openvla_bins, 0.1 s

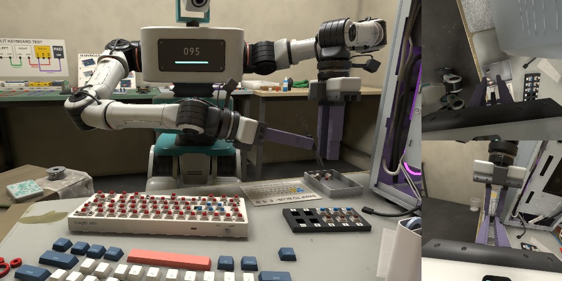R 212 4 624, 96 20 18, 14 16 -98, 14. L 269 28 636, 0 99 16, 15 16 -98, 28. Base. Camera 270, 1 -96 -27

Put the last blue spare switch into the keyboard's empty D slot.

115 128 121 136 129 131 0 120 129 120 129 130 127 55 128 128 128
